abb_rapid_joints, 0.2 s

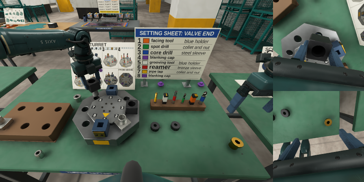R joints 121 82 -106 119 101 -101 37, 352 -370 224, 0 0 -100, 0 -100 0, 110. L joints 108 28 -116 70 -69 80 79, 570 194 170, 0 0 -100, 67 -74 0, 52. Torso joints 388. Base. Head -2 40. Camera 115 -2 506, 76 -2 -65, -3 -100 0
T_ROB_R: MoveAbsJ [121.2,81.9,-105.8,118.8,101.1,-101.1,37.4], vmax, fine, tool0;
T_ROB_R: g_MoveTo 110.0;
T_ROB_L: MoveAbsJ [108.3,27.6,-116.2,70.3,-68.6,79.9,79.2], vmax, fine, tool0;
T_ROB_L: g_MoveTo 52.0;
Set_torso [388.4];
Set_base [0.0,0.0,0.0];
Set_head [-1.7,40.2];

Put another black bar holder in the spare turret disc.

T_ROB_R: MoveAbsJ [121.2,82.1,-105.8,119.0,101.1,-101.1,37.4], vmax, fine, tool0;
T_ROB_L: MoveAbsJ [108.4,27.7,-116.1,70.4,-68.7,79.9,79.2], vmax, fine, tool0;
T_ROB_L: g_MoveTo 42.0;
Set_base [0.1,0.0,0.0];
